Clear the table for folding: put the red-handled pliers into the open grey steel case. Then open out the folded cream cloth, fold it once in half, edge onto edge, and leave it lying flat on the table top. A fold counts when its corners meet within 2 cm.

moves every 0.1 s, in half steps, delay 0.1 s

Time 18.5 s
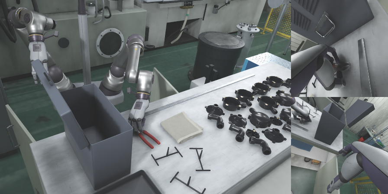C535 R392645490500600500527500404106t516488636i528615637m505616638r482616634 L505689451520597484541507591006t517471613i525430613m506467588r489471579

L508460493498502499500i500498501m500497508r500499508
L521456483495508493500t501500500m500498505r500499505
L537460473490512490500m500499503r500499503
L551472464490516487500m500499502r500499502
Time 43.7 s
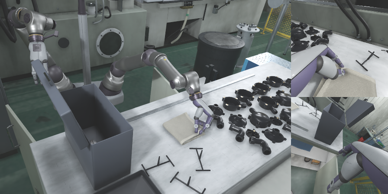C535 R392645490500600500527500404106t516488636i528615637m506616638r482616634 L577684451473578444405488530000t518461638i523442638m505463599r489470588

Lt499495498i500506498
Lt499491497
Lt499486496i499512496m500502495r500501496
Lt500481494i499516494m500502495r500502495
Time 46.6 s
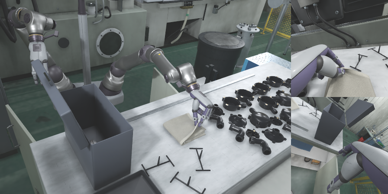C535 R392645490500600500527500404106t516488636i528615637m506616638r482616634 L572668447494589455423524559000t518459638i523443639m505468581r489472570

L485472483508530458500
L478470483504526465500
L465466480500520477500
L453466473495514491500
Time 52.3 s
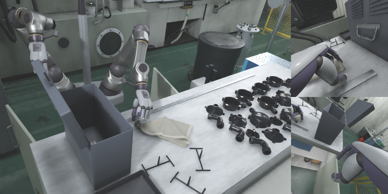C535 R392645490500600500527500404026t517518637i525584638m506536599r489531588 L504682460479592468450518585019t517478637i525420638m505464598r489469588

R535506497501500498500 L501484498
R564512497502498497500 L504470498
R591516495504498495500 L508456496
R606520495504498495500 L523448493500500497500
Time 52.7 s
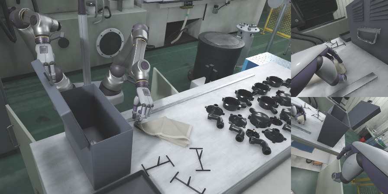C535 R405647489502600502528501404025t517518637i525584638m506536599r489531588 L505676460478592468450517585019t517478637i525420638m505464598r489469588

R611520496502498494500 L546448488
R608520496503498492500 L568456482
R609522494503498492500 L587464477500500497500
R609522494501498493500 L588474475502504491500
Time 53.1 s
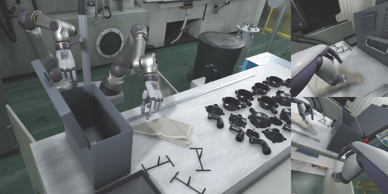C535 R430651488506600504530502405025t517518637i525584638m506536599r489531588 L518666456479593468451518585019t517478637i525420638m506464598r489469588

R609520494501500493500 L577482474502512481500
R607520493502500491500 L559494477501520473500
R609522492500500490500 L546502480502526466500
R606524485500500490500 L537508479502530458500
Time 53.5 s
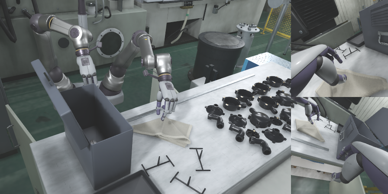C535 R455656486512599505530501405025t517518637i525584638m506536599r489531588 L532664451492596472468524592019t517478637i525420638m506464598r489469588

R601524473500500490500 L532510479502530458500
R596524459501500488500 L533512480502530458500
R591524447503502487500 L534512483502532458500
R585528437504504485500 L532514482502532458500
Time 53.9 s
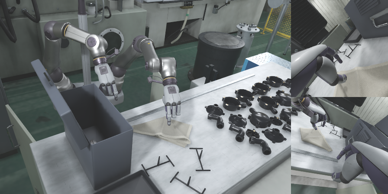C535 R477661477519598506529500404025t517518637i525584638m505536599r489531588 L540667447516595472499528596019t517478637i525420638m506464598r489469588

R582530432504506482500 L532512482502530458500
R578532427503506480500 L534514483502530458500
R571536426503506480500 L534514483503530461500
R561538433504506482500 L534512483503530461500
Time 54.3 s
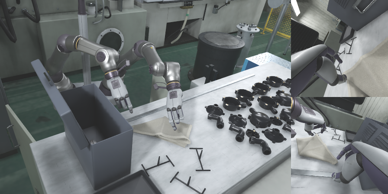C535 R494669462533594508525500403025t517518637i525584638m505536599r489531588 L549670442538587467530523593019t517478637i525420638m505464598r489469588

R541534451504506485500 L531514484503530461500
R524524470503504490500 L527510488500524467500
R510510487 L517508491500516477500
R502500497 L511504496500510487500
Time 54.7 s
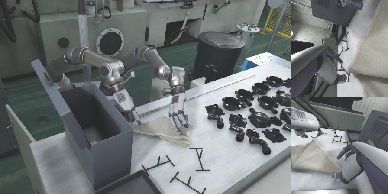C535 R501674455540591510523501403025t517518637i525584638m505536599r489531588 L555671439551576459550513586019t517478637i525420638m505464598r489469588

hold
L502500501501500498500
hold
hold
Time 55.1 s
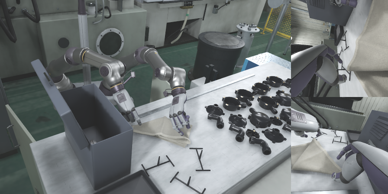C535 R501674454540591510523500403025t517518637i525584638m505536599r489531588 L555672439552575459552511585019t517478637i525420638m506464598r489469588

R501512498499500502500 L501508496
R501524496498500503500 L503518492
R501538493497500508500 L504528488
R501546493497500510500 L506534487
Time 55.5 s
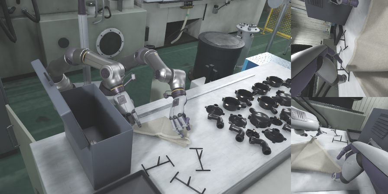C535 R501679453537593508523500403025t517518637i525584638m506536599r489531588 L556675438552575459552511585019t517478637i525420638m505464598r489469588

R502544494499500507500 L505536491502500501500
R501536498501500506500 L502530497
R501524498503500505500 L500522497502502501500
R500514500 L500516500503502502500
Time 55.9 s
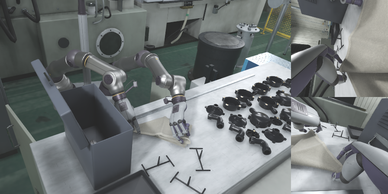C535 R501686453532594508523501403025t517518637i525584638m505536599r489531588 L556682436551575459552510585019t517478637i525420638m506464598r489469588

R500506500502500501500
Rt499500500
hold
hold
